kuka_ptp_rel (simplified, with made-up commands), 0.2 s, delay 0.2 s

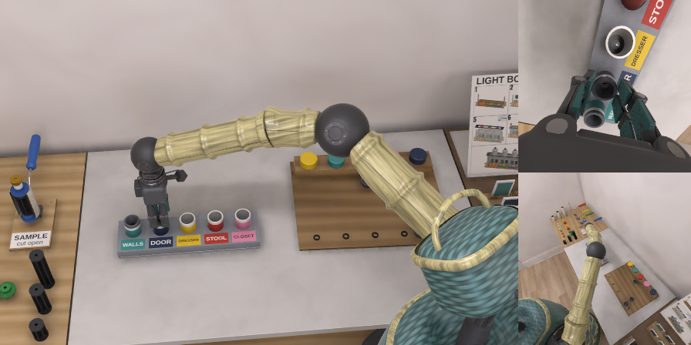R joints 116 -8 43 61 -39 -66 -14, 874 179 95, 0 0 -100, -86 51 0, 40. Torso joints 550. Base. Camera -207 633 1551, 54 -39 -75, -59 -81 0

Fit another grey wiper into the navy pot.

PTP_REL {A1 -0.07, A2 -0.03, A3 -0.02, A4 -0.08, A5 0.00, A6 -0.01, A7 -0.03}
GRIP(35.6)
